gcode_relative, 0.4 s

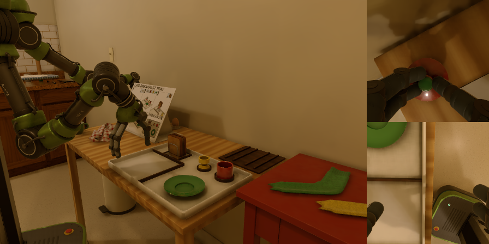R 462 -419 912, 0 0 -100, -89 -46 0, 106, tips 0 -62 145, 12 61 147, -12 61 146. L 681 493 819, 30 -2 -95, -21 -98 -4, 8, tips 0 13 146, 12 -11 146, -12 -14 147. Base. Camera 363 -1186 1201, 33 91 -27, 94 -34 -2

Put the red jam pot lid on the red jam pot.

T1 G91 G1 X0.0 Y0.0 Z0.0 A0.0 B0.0 C0.0 S106.4
T2 G91 G1 X-2.4 Y3.9 Z0.3 A0.0 B0.0 C0.0 S0.0
